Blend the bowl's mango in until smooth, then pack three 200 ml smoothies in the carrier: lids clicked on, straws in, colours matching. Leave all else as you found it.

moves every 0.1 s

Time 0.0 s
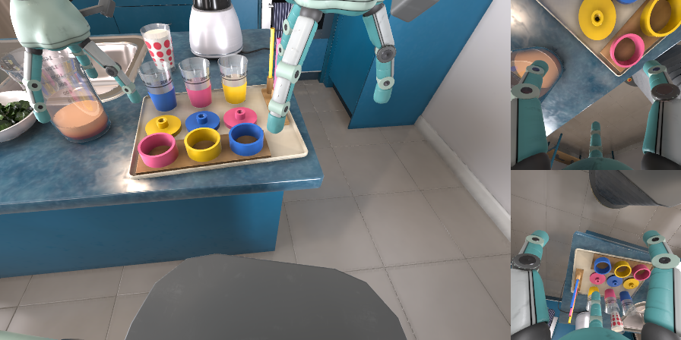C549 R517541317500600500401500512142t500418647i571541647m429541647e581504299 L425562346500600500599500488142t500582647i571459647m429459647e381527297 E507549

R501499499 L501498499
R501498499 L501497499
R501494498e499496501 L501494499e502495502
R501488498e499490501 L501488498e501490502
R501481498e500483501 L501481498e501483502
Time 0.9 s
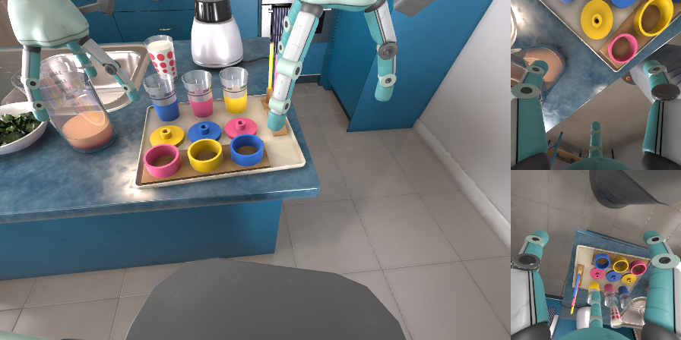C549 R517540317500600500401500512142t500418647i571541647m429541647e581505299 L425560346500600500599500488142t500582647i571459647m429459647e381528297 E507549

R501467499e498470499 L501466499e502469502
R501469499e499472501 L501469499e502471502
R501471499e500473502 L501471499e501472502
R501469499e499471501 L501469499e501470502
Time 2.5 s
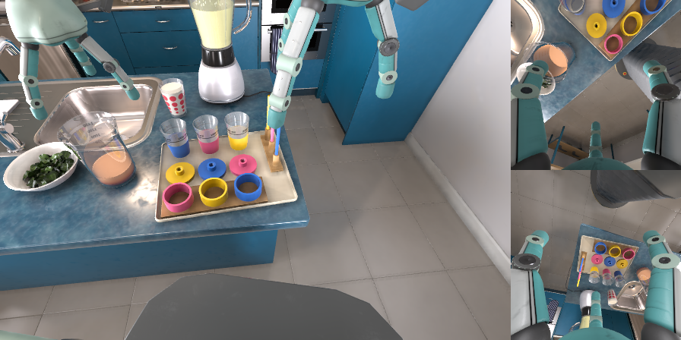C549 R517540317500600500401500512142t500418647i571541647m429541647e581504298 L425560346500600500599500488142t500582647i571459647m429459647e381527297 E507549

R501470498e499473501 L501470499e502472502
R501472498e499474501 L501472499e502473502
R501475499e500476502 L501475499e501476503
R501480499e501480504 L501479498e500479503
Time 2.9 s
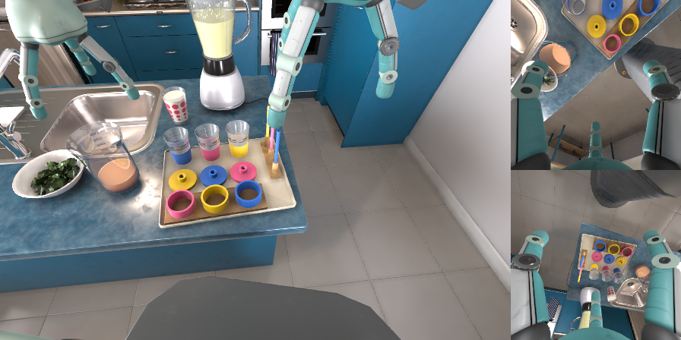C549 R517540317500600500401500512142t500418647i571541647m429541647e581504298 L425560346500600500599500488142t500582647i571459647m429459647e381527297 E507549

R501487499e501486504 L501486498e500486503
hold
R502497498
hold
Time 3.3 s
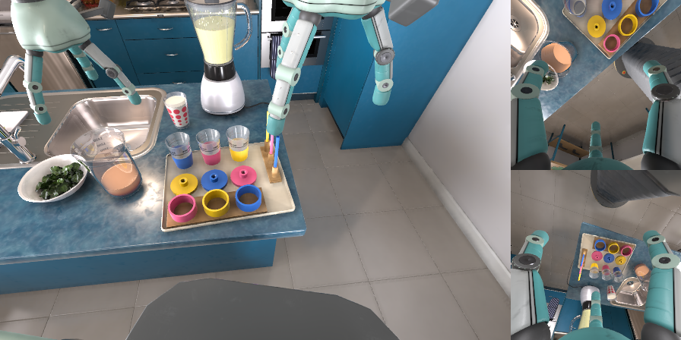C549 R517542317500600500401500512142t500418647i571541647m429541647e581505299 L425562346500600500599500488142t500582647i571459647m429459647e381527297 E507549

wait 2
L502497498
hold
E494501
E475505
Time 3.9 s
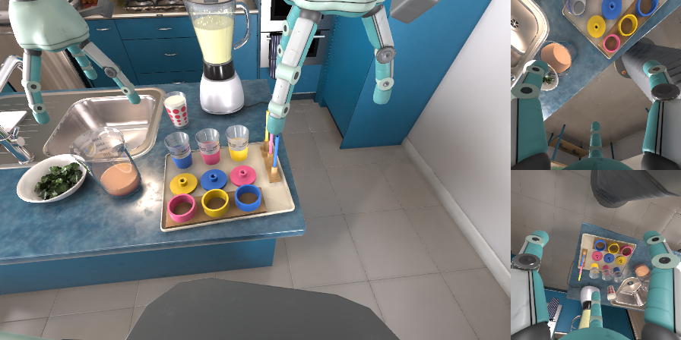C550 R516542317500600500401500511142t500418647i571541647m429541647e581504300 L424562345500600500599500489142t500582647i571459647m429459647e380527296 E507549

E444512
E409519
E378526
R501498498 E357530
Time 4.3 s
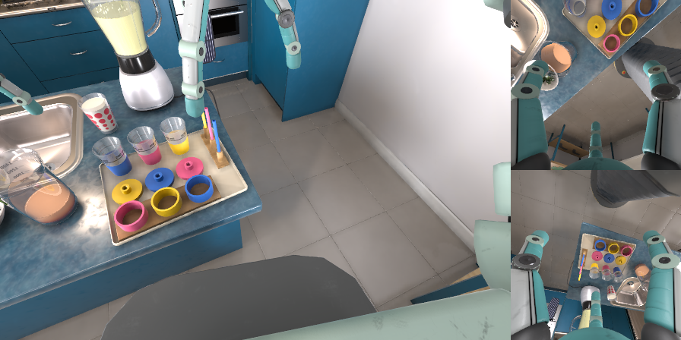C554 R484540318500600500403500476142t500418647i571541647m429541647e551503325 L388560312500600500597500524142t500582647i571459647m429459647e364526250 E486553

E350531
E356530
E376526
E406519
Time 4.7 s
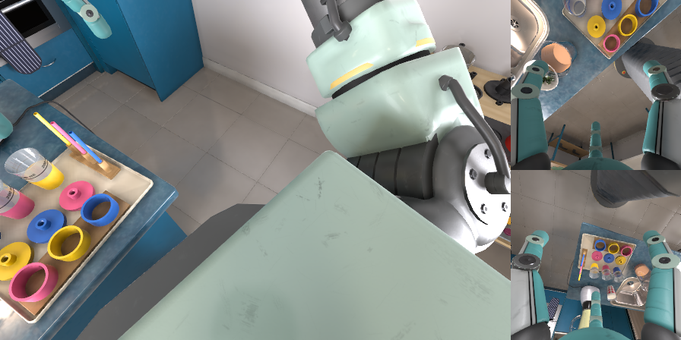C561 R439538297500600500432500427142t500418647i571541647m429541647e491500339 L361558240500600500568500573142t500582647i571459647m429459647e375523175 E453560

hold
hold
hold
hold
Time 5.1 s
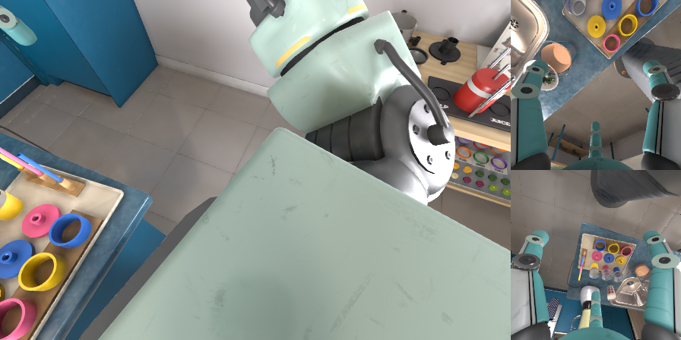C562 R430537289500600500443500418142t500418647i571541647m429541647e476500337 L361558221500600500557500582142t500582647i571459647m429459647e384523159 E445562

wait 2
L502498500
E502499
E515491
E540477
E573457
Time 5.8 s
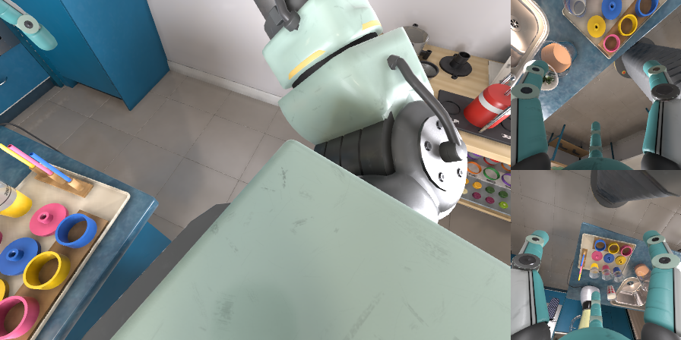C559 R435538293500600500437500423142t500418647i571541647m429541647e485501338 L361558231500600500563500577142t500582647i571459647m429459647e379524167 E450559

E606438
E634421
E654410
E665403
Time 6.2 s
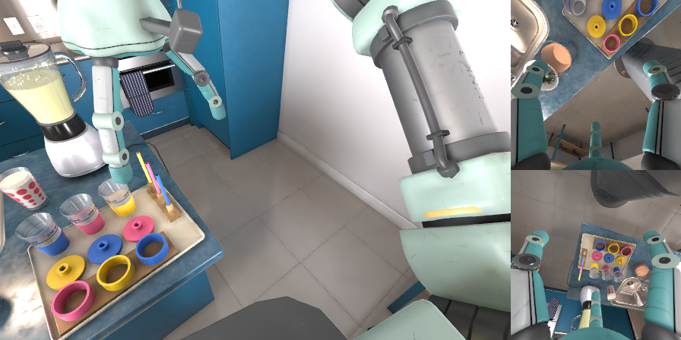C542 R475544314500600500406500466142t500418647i571541647m429541647e541507327 L380565298500600500594500534142t500582647i571459647m429459647e363530234 E480541

E666402
E658407
E641417
E615432
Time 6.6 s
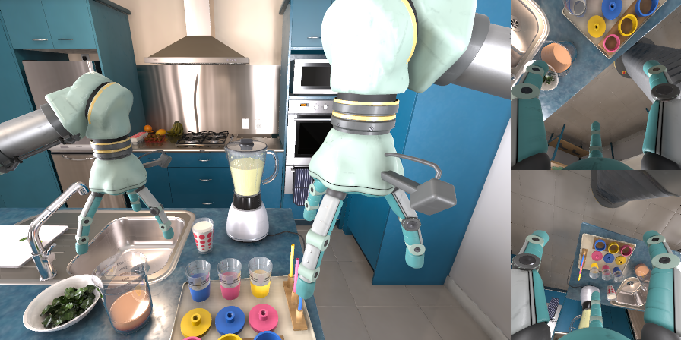C520 R532553309500600500404500529142t500418647i571541647m429541647e592516281 L446574354500600500596500471142t500582647i571459647m429459647e394539313 E517520

E583451
hold
hold
hold
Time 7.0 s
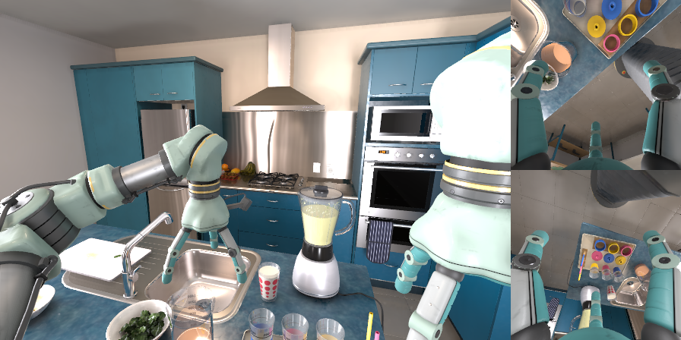C513 R549556301500600500413500549142t500418647i571541647m429541647e602519260 L475577363500600500587500451142t500582647i571459647m429459647e415542334 E530512

hold
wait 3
E496504
E477524
E447555
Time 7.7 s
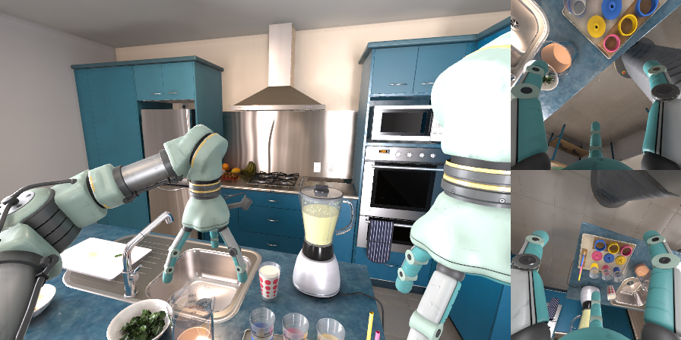C513 R548556301500600500412500548142t500418647i571541647m429541647e601519261 L473576362500600500588500452142t500582647i571459647m429459647e414542333 E529513

E416587
E399605
E402601
E427576
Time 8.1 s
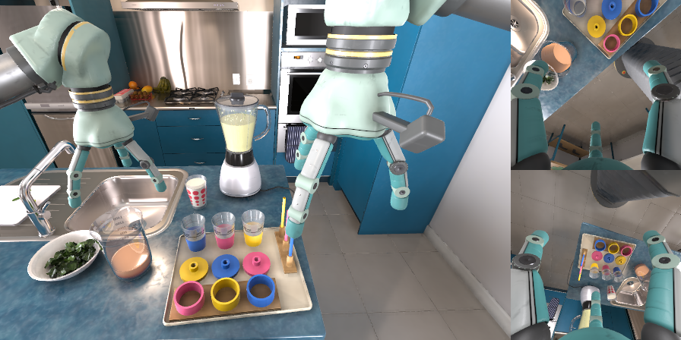C535 R519547314500600500401500514142t500418647i571541647m429541647e583510295 L427567345500600500599500486142t500582647i571459647m429459647e382533297 E508534

hold
hold
hold
hold
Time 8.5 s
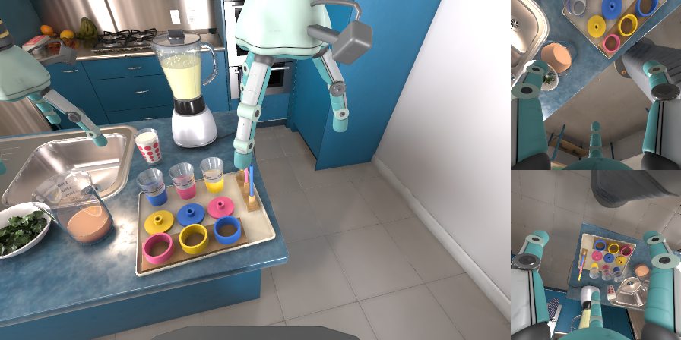C543 R506544317500600500400500500142t500418647i571541647m429541647e572506308 L411564335500600500600500500142t500582647i571459647m429459647e373529280 E500543

hold
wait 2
E509499
E531496
E564492
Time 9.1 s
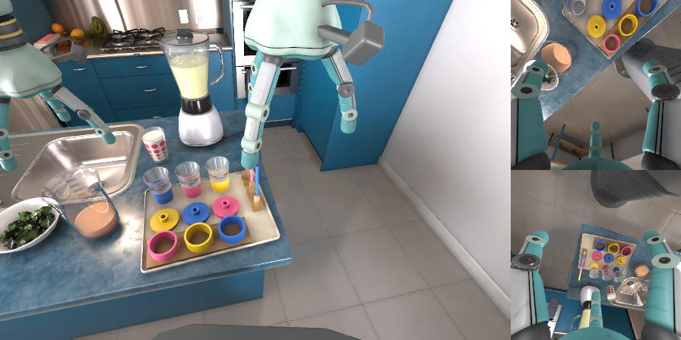C543 R511544317500600500400500505142t500418647i571541647m429541647e576506303 L417564339500600500600500495142t500582647i571459647m429459647e376530287 E503543

E599488
E628485
E646484
E650483
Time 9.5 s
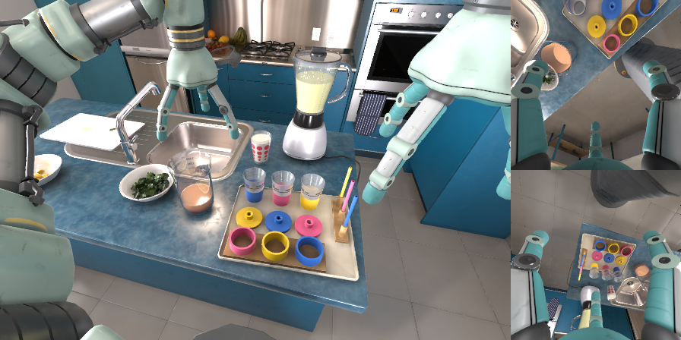C540 R552545300500600500415500553142t500418647i571541647m429541647e603508257 L481565365500600500585500447142t500582647i571459647m429459647e420531339 E532539

E640484
E617487
E584491
hold
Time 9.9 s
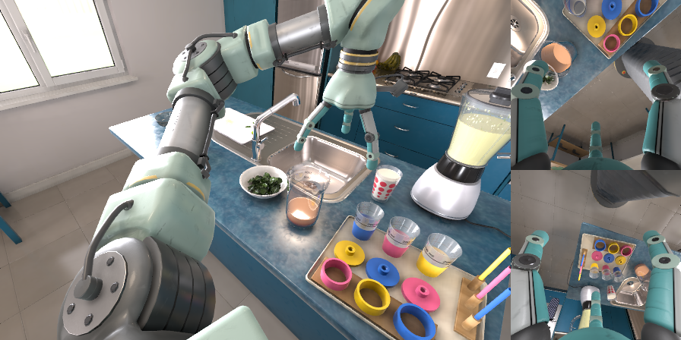C537 R579546267500600500448500586142t500418647i571541647m429541647e605509206 L546567358500600500552500414142t500582647i571459647m429459647e480532363 E559536

hold
hold
hold
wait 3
E494500
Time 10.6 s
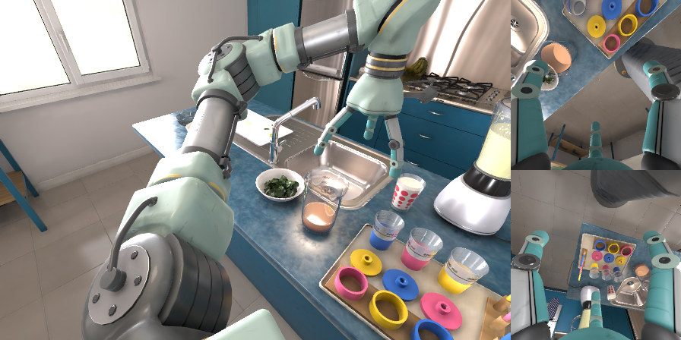C536 R581546264500600500453500588142t500418647i571541647m429541647e604509201 L552567356500600500547500412142t500582647i571459647m429459647e486532363 E562536

E474503
E443506
E407511
E377514
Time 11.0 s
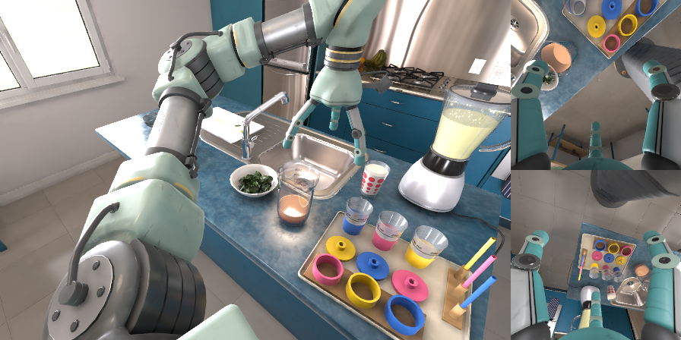C537 R574546277500600500438500579142t500418647i571541647m429541647e607509219 L529566363500600500562500421142t500582647i571459647m429459647e463532359 E552537

E356516
E350517
E357516
E377514
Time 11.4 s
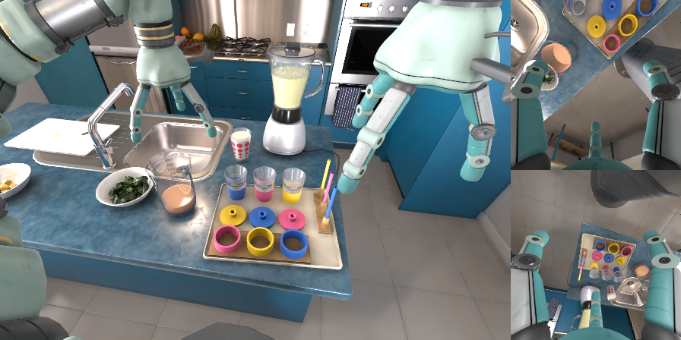C541 R534545310500600500405500531142t500418647i571541647m429541647e593507281 L449565357500600500595500469142t500582647i571459647m429459647e396530317 E518541

E409510
E446506
hold
hold
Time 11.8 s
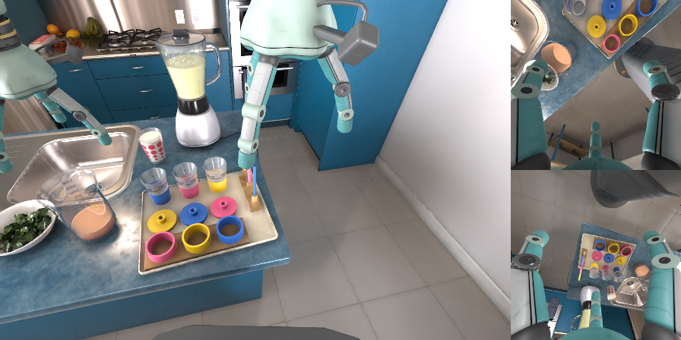C543 R507544317500600500400500501142t500418647i571541647m429541647e573506306 L413564336500600500600500499142t500582647i571459647m429459647e374529282 E501543

hold
hold
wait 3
B500503501
B500508502
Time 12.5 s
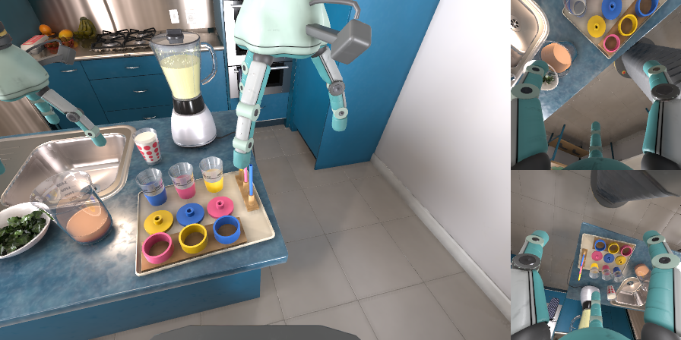C543 R506544317500600500400500499142t500418647i571541647m429541647e572506308 L411564334500600500600500501142t500582647i571459647m429459647e373529280 E500543

B500514502
B501520503
B501525505
B501530506
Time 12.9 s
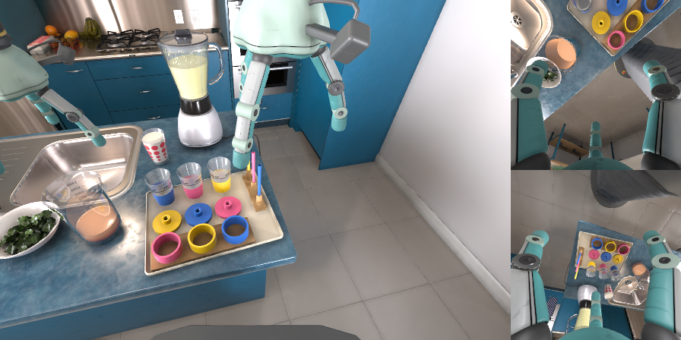C543 R506544317500600500400500499142t500418647i571541647m429541647e570506308 L410564334500600500600500501142t500582647i571459647m429459647e372529280 E500543

B500534506
B501539507
B501544508
B501548509
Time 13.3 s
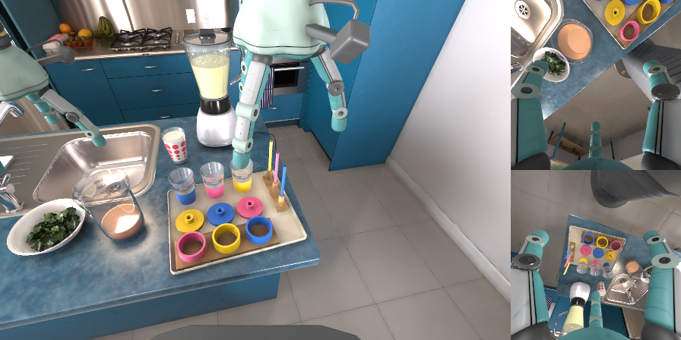C543 R506544317500600500400500499142t500418647i571541647m429541647e571506308 L410564334500600500600500501142t500582647i571459647m429459647e372529280 E500543

B501551510
B501555511
B501558511
B501561511
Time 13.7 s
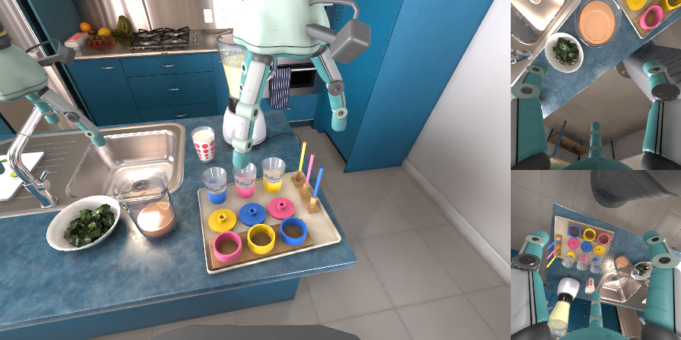C543 R506544317500600500400500499142t500418647i571541647m429541647e571506308 L410564334500600500600500501142t500582647i571459647m429459647e372529280 E500543

B501563512
B501565512
B501567512
B501568513
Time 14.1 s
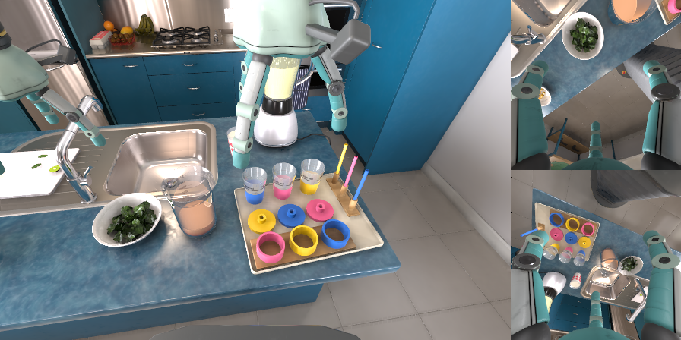C543 R506544317500600500400500499142t500418647i571541647m429541647e572506308 L410564334500600500600500501142t500582647i571459647m429459647e373529280 E500543

B501568513
B501568513
B501568513
B501567513
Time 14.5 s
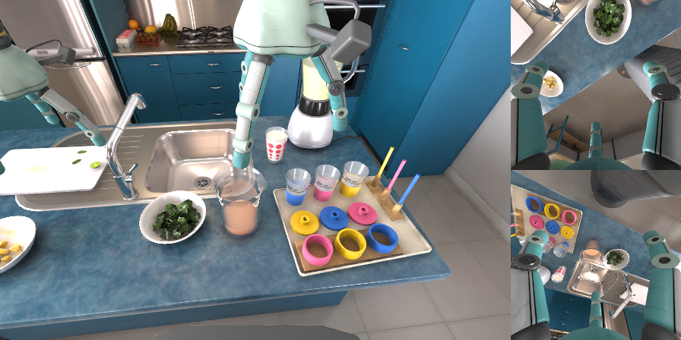C543 R506544317500600500400500499142t500418647i571541647m429541647e572506308 L411564334500600500600500501142t500582647i571459647m429459647e373529280 E500543

B501566512
B501564512
B501562512
B501560511
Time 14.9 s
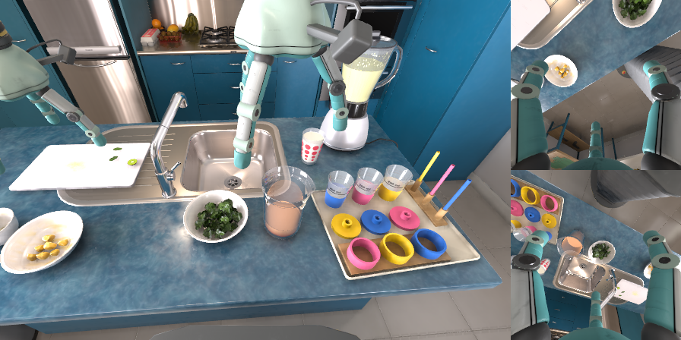C543 R506544317500600500400500499142t500418647i571541647m429541647e569506308 L411564334500600500600500501142t500582647i571459647m429459647e370529279 E500543

B501557510
B501554510
B501550510
B501546509
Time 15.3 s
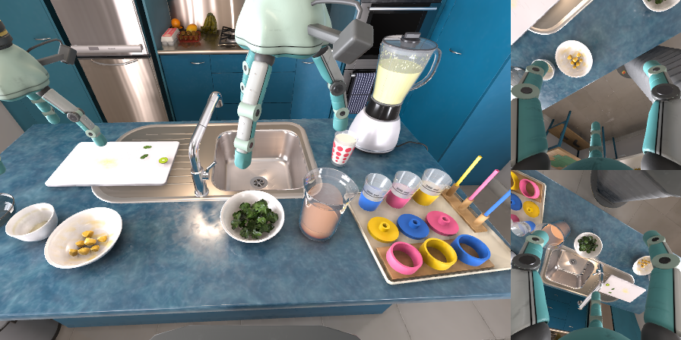C543 R506544317500600500400500499142t500418647i571541647m429541647e573506308 L411564334500600500600500501142t500582647i571459647m429459647e374529280 E500543

B501541508
B500537507
B500533506
B501528505
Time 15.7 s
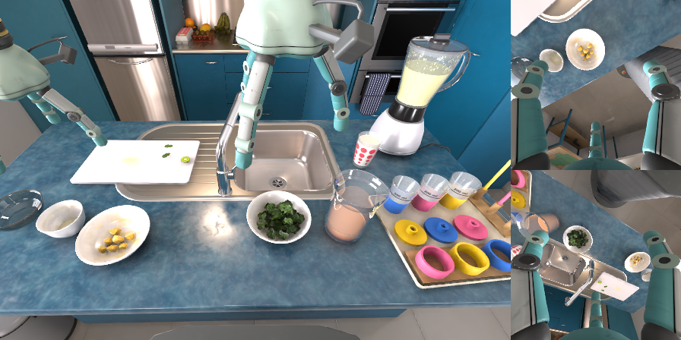C543 R506544317500600500400500499142t500418647i571541647m429541647e573506307 L411564334500600500600500501142t500582647i571459647m429459647e374529280 E500543

B501522504
B501517503
B500511502
B500506501
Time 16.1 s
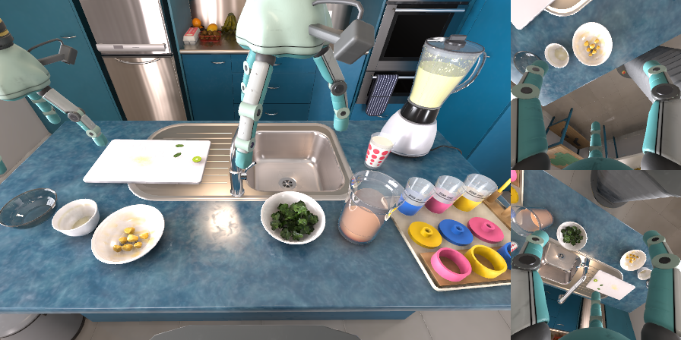C543 R507544317501600500400500499142t500418647i571541647m429541647e574506308 L411564335500600500600500501142t500582647i571459647m429459647e374529280 E500543

hold
hold
hold
hold
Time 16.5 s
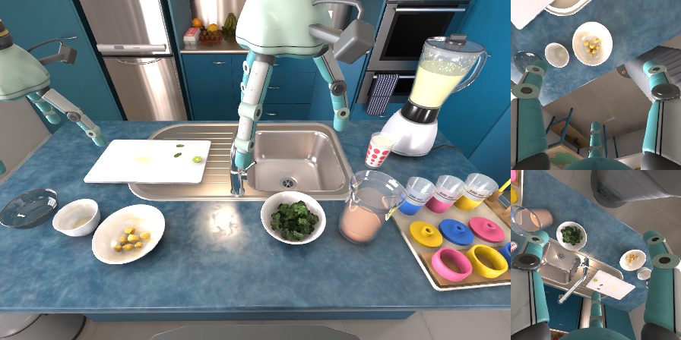C543 R506544317500600500400500499142t500418647i571541647m429541647e572506308 L411564334500600500600500501142t500582647i571459647m429459647e373529280 E500543

hold
hold
Re502490493
Re504480485
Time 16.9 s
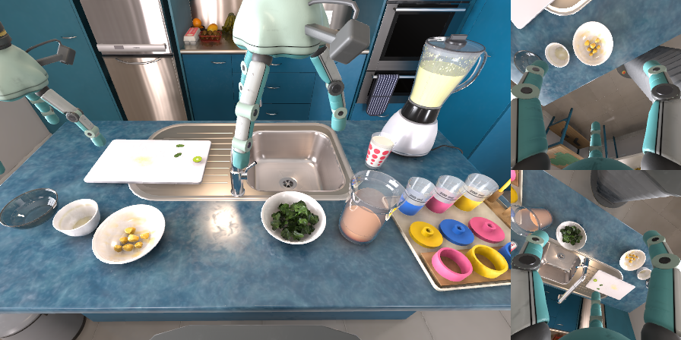C543 R506544317500600500400500499142t500418647i571541647m429541647e572506307 L411564334500600500600500501142t500582647i571459647m429459647e373529280 E500543

Re504471478
Re502467474
Re499466472 L502498498
Re496466470
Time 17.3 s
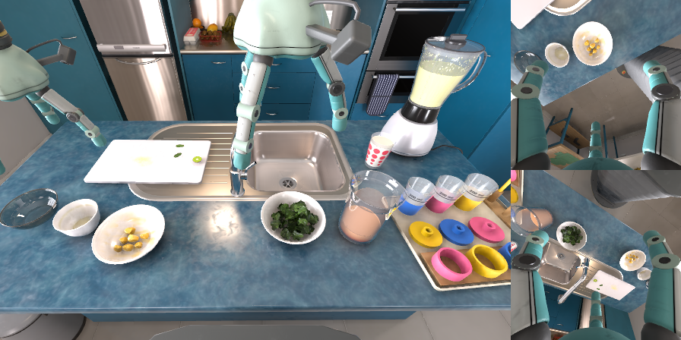C543 R506544317501600500400501499142t500418647i571541647m429541647e573496300 L411564334500600500600500501142t500582647i571459647m429459647e373529280 E500543

Re493466469
Re490467467
Re487467466
Re483469465
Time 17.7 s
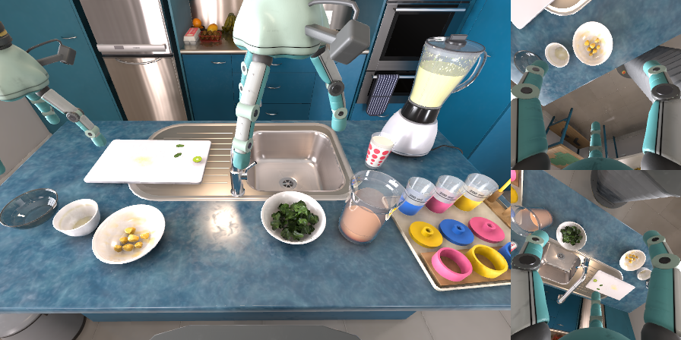C543 R506544317501600499400501499142t500418647i571541647m429541647e571486290 L411564334500600500600500501142t500582647i571459647m429459647e373529280 E500543

Re480470465
R502498498501499502500t500507500i494496500m506496500e483476470 L503499498500501499500t500492500i493504500m507504500
R501496498502496505500t500512500i490494500m510494500e496486480 L506502497500502496500t500488500i489506500m511506500
R501493497504490511500t500511500i490494500m510494500 L512506496499504491500t500489500i490506500m510506500
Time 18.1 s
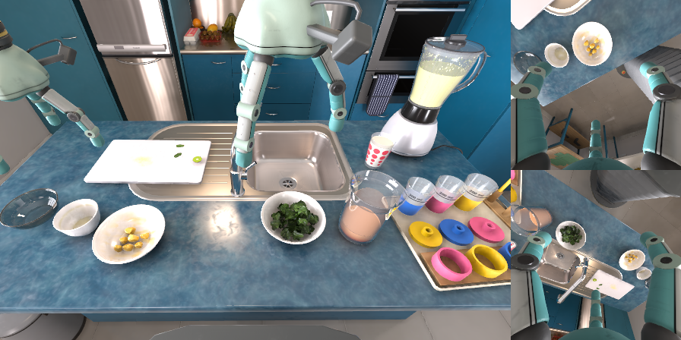C543 R506544317499600500400499498134t500425647i565537647m435537647e567478280 L411564334501600500600499500134t500575647i565463647m435463647e373530280 E500543

R500489497506483520500t500509499i491495499m509495499 L522511494498507484500t500491500i491505500m509505500
R500486497508479529500t500506500i491495500m509495500 L531513493497509477500t500494500i490506500m510506500
R500483499508478537500t500505500i490495500m510495500 L538513492496510471500t500495500i490506500m510506500
R500480500508481543500t500506500i490494500m510494500 L541509491497509467500t500495500i491505500m509505500
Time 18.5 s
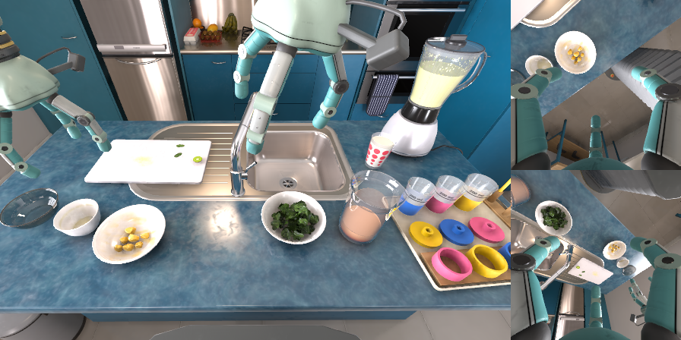C543 R505540317474597504405476479110t500434647i554531647m446531647e582482280 L419568333521598496597479492109t500565647i553469647m447469647e371537281 E500543

R501479502506486547500t500507500i490494500m510494500 L541504491497506465500t500493500i490506500m510506500
R501477504505491549500t500508500i490494500m510494500 L540497491497503464500t500492500i490506500m510506500
R504475506503497550500t500508500i490494500m510494500 L538491492497500464500t500492500i490506500m510506500
R506474508502502550500t500508500i490494500m510494500 L536484495497498464500t500492500i490506500m510506500
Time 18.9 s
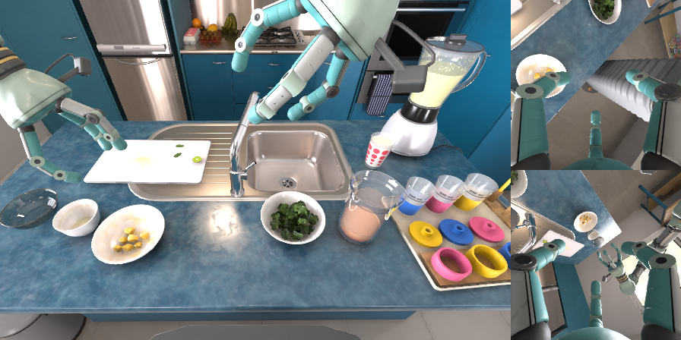C543 R502534318431572503432436466086t500443647i542524647m458524647e605499284 L432569331554584492583445488086t500557647i542476647m458476647e368548279 E500543

R510473510500507550500t500508500i490494500m510494500 L532479497497495464500t500492500i490506500m510506500
R514472512500512550500t500509500i489494500m511494500 L528474500496493465500t500491500i489506500m511506500
R518471515499517548500t500511500i489494500m511494500 L523470502495491465500t500490500i489506500m511506500
R523470519499522546500t500512500i489494500m511494500 L518467506494489466500t500488500i494504500m506504500
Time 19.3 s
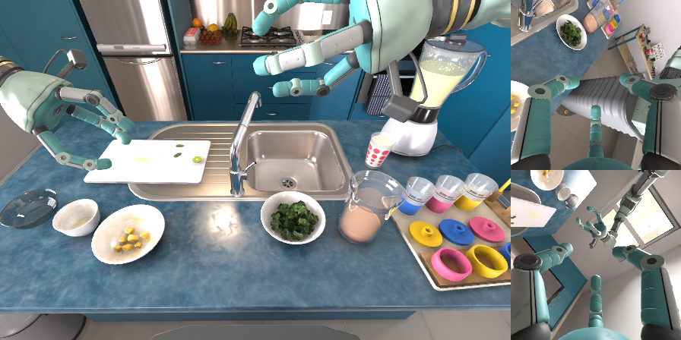C543 R504524322405528511470409470061t500454647i530517647m470517647e622520283 L442561331581558493558419495061t500546647i530483647m470483647e366557277 E500543

R528469524499527543500t500512500i495497500m505497500 L512465509493487466500t500488500i495503500m505503500
R535469531500532539500t500512500i495497500m505497500 L506465512492486468500t500487500i496502500m504502500
R544467539501537534500t500513500 L501465514491486470500t500496499i494503498m505503498
R553467546501540528500t500508497i487493495m513493495 L498469514492487474500t500485494i479512490m521512490
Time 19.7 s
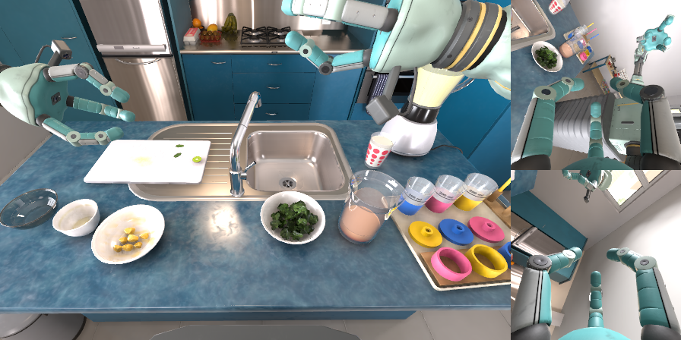C543 R513514332409488540502403476040t500469647i523513647m477513647e629528276 L445550335596527502527404507043t500532647i524486647m476486647e365564273 E500543

R561468551501542523500t500502500i499499500m501499500e503482482 L496476512493489480500t500497499i498501499m502501499
R565474550501544514500t500507498i492495497m508495497e499478484 L497484508495492486500t500486496i487507494m513508494
R567482545499545502500t500517494i483490490m517490490 Lt500502503i510494505m490494505
R563492536496544489500t500500501i502501501m498501501e491461478 L500495501
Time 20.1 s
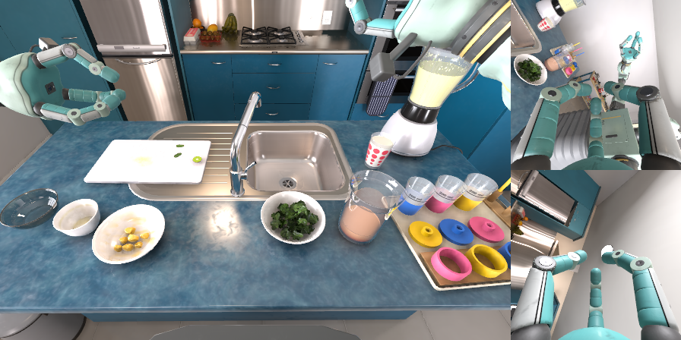C543 R532506348438473573509404472018t500479644i513508643m487508643e630521270 L444544338599510511508402515019t500522644i513492642m487492642e364566271 E500543

R553502524491541477500t500495502i508505503m492505503e488456477
R540512513487535468500t500491504e484457481
R527522502482528462500e481459486 Li502499500m498499500
R518529497479521458500e479463492
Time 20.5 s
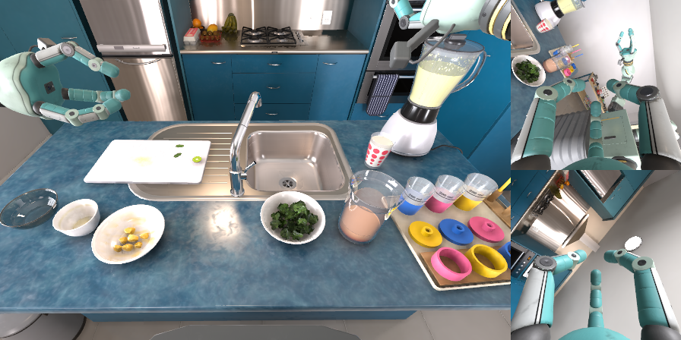C543 R546508356464490593480404482031t500475646i520511646m480511646e627509263 L444543339599509511507402516037t500527647i523487647m477487647e364567271 E500543

R515532494476516457500e477466497
R516532496473513457500e476470504
R519529498470511459500e475475511
R521526500467508461500e474481519
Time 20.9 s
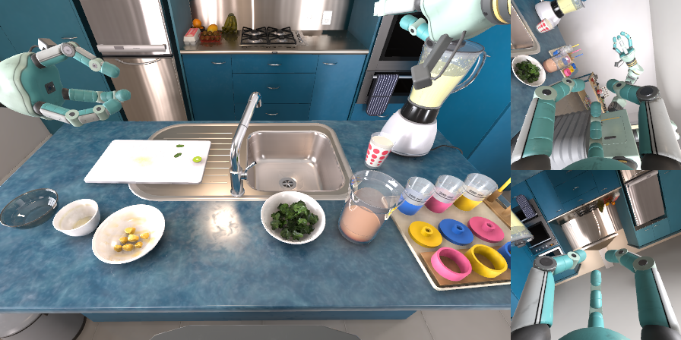C543 R552518355485524596439421510033t500475647i521512646m479512646e621500263 L444543339599509511507402516038t500527647i523486646m476486646e364567271 E500543

R521524500463505464500e474486526
R520523499460501468500e471486527
R517522497457497472500
R514521494456492478500
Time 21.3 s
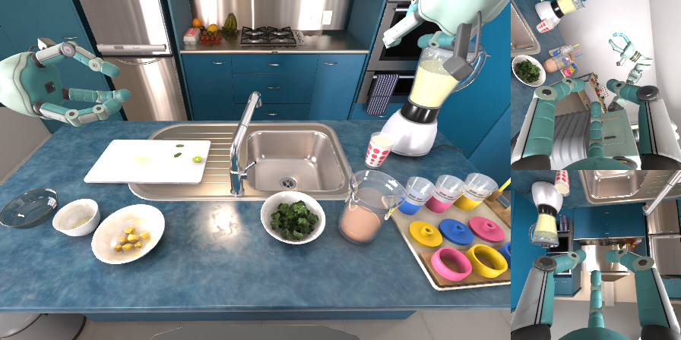C543 R560527356509564577415464539033t500475647i521512646m479512646e613495269 L444543339599509511507402516038t500527647i523486646m476486646e364567271 E500543

R511520492456488484500
R508516492460487489500
R505512493468488494500
R503508494478491497500
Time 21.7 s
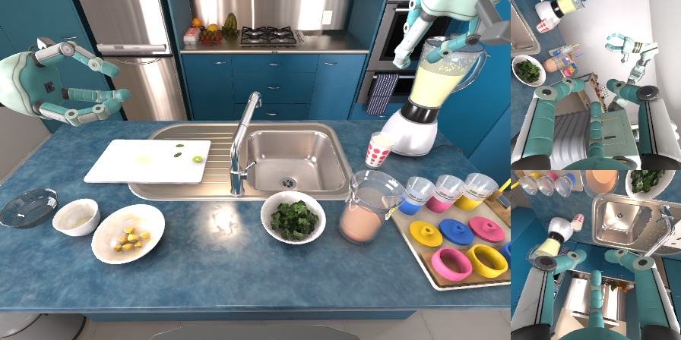C543 R564534353513588545407495537033t500475647i521512646m479512646e605492276 L444543338599509511507402516038t500527647i523486646m476486646e364567271 E500543

R502504496487495499500
hold
R501500497498499500500
hold
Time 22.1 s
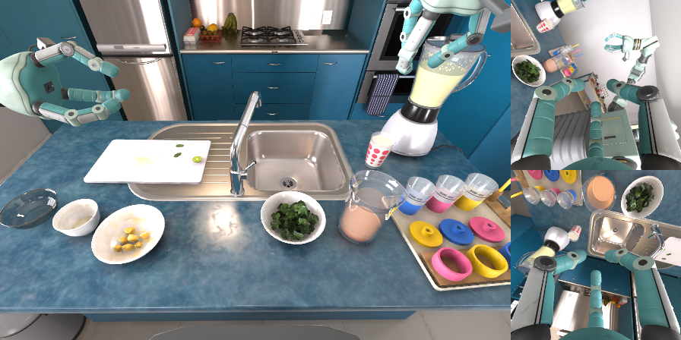C543 R564535352513593535406500533033t500475647i521512646m479512646e602492278 L444543338599509511507402516038t500527647i523486646m476486646e364567271 E500543

R501499498
hold
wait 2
R502498498 L503497498
R503498497
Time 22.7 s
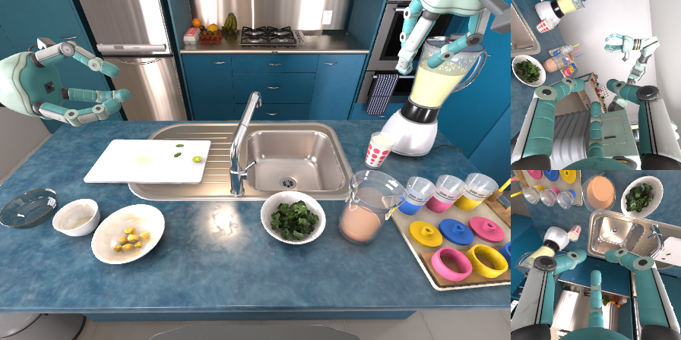C543 R564535352512593535406500533033t500475647i521512646m479512646e602492278 L444543338599509511507402516038t500527647i523486646m476486646e364567271 E500543

L503497497
hold
hold
hold
